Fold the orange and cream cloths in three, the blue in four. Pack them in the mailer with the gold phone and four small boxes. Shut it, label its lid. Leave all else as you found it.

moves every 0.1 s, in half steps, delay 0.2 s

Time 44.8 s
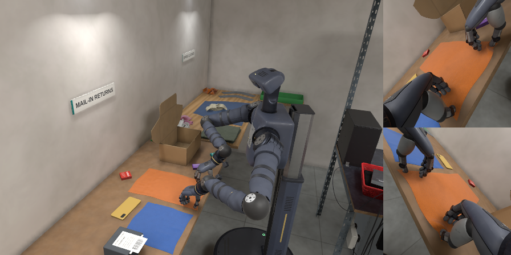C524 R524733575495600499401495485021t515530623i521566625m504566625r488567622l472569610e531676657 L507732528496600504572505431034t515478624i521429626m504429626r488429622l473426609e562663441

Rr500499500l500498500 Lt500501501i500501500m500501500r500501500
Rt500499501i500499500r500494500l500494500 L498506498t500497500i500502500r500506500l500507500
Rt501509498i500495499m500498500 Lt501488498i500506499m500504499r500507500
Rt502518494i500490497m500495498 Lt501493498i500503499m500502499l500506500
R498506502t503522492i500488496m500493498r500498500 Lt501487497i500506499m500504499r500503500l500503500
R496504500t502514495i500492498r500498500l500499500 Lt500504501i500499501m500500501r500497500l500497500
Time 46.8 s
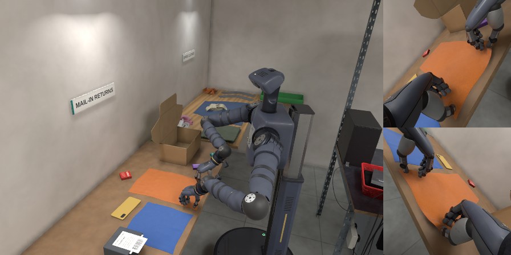C524 R524733575494600499401494485007t516538622i521559624m504561625r488556622l472558610e531676657 L507732528496600504572506431028t515476624i521433625m504433625r487432622l472430609e562663441

R500504500i499488495m500493497r500499500l500499500
Rm500494498
Rt503520490i500487495m500494498r500498500l500498500
Rt503521490i500486495m500494498 Lt500502500
Rm500493498r500498500l500498500
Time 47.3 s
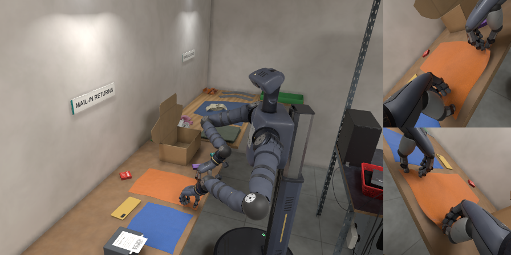C524 R524733575494600499401494485000t516543622i521557624m504557624r488555622l472557610e531676657 L507732529496600504572506431028t515475625i521433625m504433625r487432622l472430609e562663441

R500506500 Lt500501500
R500506500t503522489i499485494r500498500l500498500
Rm501493497
hold
Rt503523489 Lt500501500
hold
Ri499484494 Lt500501500
L500500500t500500501
Rm500493497 L500496500t500502500i500498500m500498500r500498500l500498500
R500506502r500499500l501499500 L500494500500500500500t500503500i500497500m500497500r500497500l500497500
L500496502498500498500t500501500i500499500m500499500r500499500l500499500
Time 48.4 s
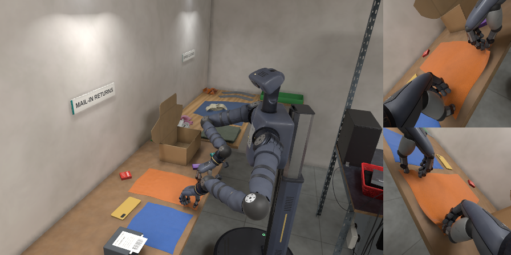C524 R524733575494600499401494485000t515543622i519557625m504556624r488552622l472554610e531676657 L507732528496600504573506431028t515475625i521432626m504432625r487432622l472430609e562662441

Rm501493497 L502500502t500503500i500496500m500496500r500496500l500496500
L502502502498500498500t500501500i500499500m500499500r500499500l500499500
L502502500498500496500t500505500i500494500m500494500r500494500l500494500
L502500502i500496500
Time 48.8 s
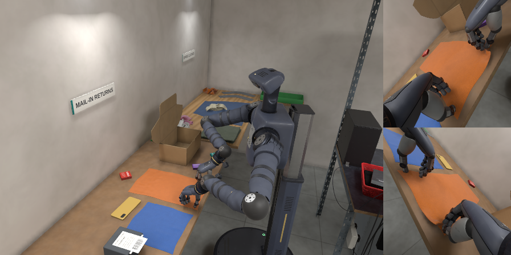C524 R524733575494600499401494485000t515543622i519557625m504556624r488551622l473553610e531676657 L508732528497600503573504431033t515477625i521429626m504429625r487429622l472427609e562663442

L502502502498500498500
L500504502
L500506500
L500506500
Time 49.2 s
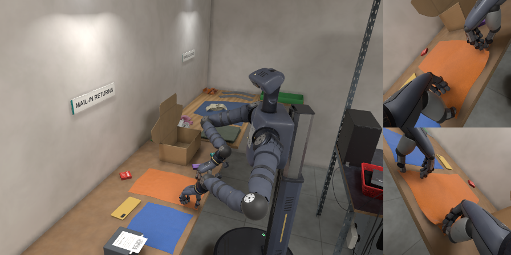C524 R524733575494600499401494485000t515543622i519557625m504556624r488551622l473553610e531676657 L508732529499600501573502431042t515481625i521425626m504425625r487424622l472422609e562663442

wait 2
Lt501501500
L500506500
hold
L500508500
hold
Lt502501500
hold
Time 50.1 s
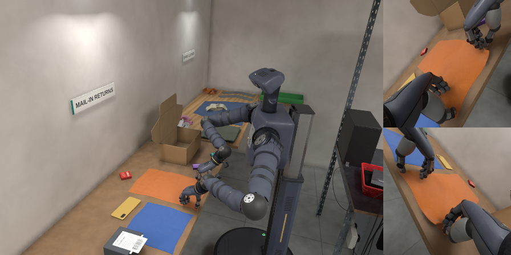C524 R524733575494600499401494485000t515543622i519557625m504556624r488551622l473553610e531676657 L508733529499600501573501431042t514482624i521425626m504424625r487424622l472422609e561663442

hold
L500506500
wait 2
Lt501496500i500505500m500505500r500505500l500505500
hold
L500508500i500506500r500505500
Lt501496500i500506500m500505500r500506500l500505500
Li500506500m500505500r500505500l500505500
Lt501496500i500506499r500506500l500505500
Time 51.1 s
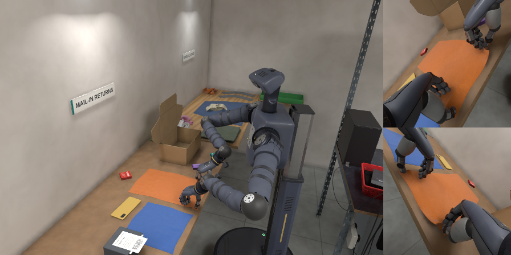C524 R524733575494600499401494485000t515543622i519557625m504556624r488551622l473553610e531676657 L508733529499600501573502431037t514481624i521429626m504429625r487429622l472427609e561663442

Lt501496500i500507499m500505500r500506500l500505500
Lt501495500m500505500r500506500l500506500
Li500504500r500506500l501506500
L498506500t501495500i500504500m500505500r500506500l501506500
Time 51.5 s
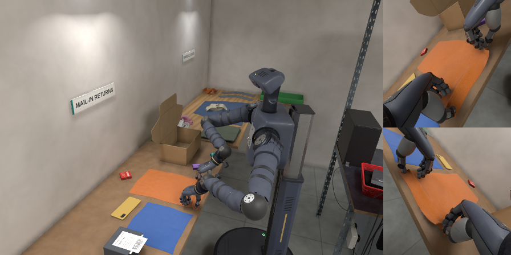C524 R524733575494600499401494485000t515543622i519557625m504556624r488551622l473553610e531676657 L508733529499600501573501431028t514479624i521436625m504435625r487436622l472433609e561663442

Lt501494500m500505500r500506500l500506500
Lt500494500i500504500m500505500r500506500l500505500
L500508500t500494500i500504500m500505500r500506500l500506500
Lt500493500i500504500m500505500r500506500l500506500
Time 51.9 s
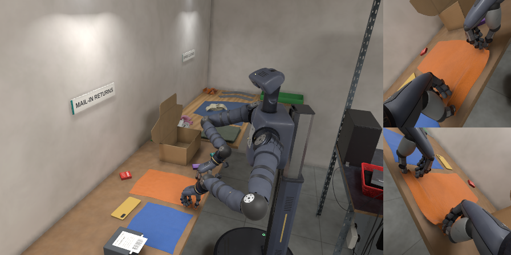C524 R524733575494600499401494485000t515543622i519557625m504556624r488551622l473553610e531676657 L508733529499600501573501431022t515476624i521440625m504440625r487443622l473440609e561663442

Lt501493500i500505500m500505500r500506500l500506500
Lt501493500i500505500m500505500r500505499l500506500
Lt501492500i500505500m500505500
Lt501492500i500506500m500506500
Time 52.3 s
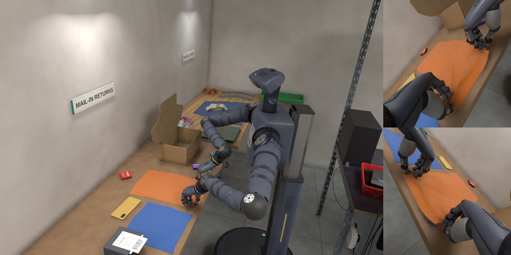C524 R524733575494600499401494485000t515543622i519557625m504556624r488551622l473553610e531676657 L508733529499600501573502431010t514471625i521445626m504446626r487451622l472448610e561663442

Lt501492500i500506499m500506500
Lt501491499
Rt504524488 Lt501493498m500502499
Lt502480493i499509496m500505497
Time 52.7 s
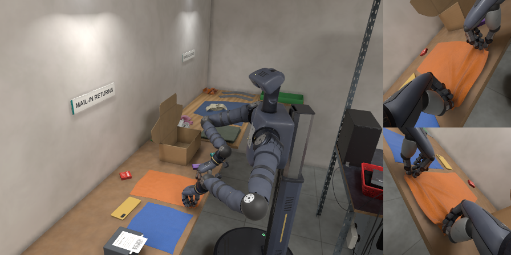C524 R524733575494600499401494485000t515543622i519557625m504556624r488551622l473553610e531676657 L508733529499600501573502431000t514465626i521451625m504452626r487453621l472451610e561663442

L498508498t504470487i498515493m501508495
Lt505465484i497518491m501510495
L498508498
hold
